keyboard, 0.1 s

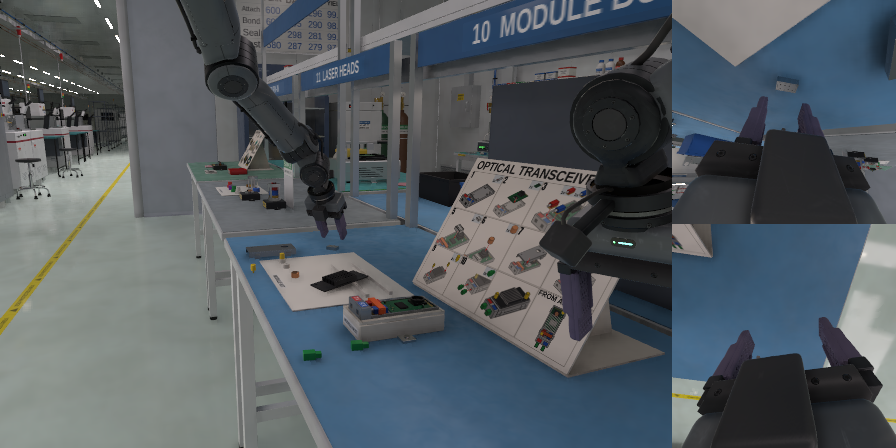R 275 194 413, 23 97 13, 62 -4 -78, 94. L -6 299 1294, 22 87 45, -90 0 43, 45. Base. Camera 341, 0 21 98, 100 0 0

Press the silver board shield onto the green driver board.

-
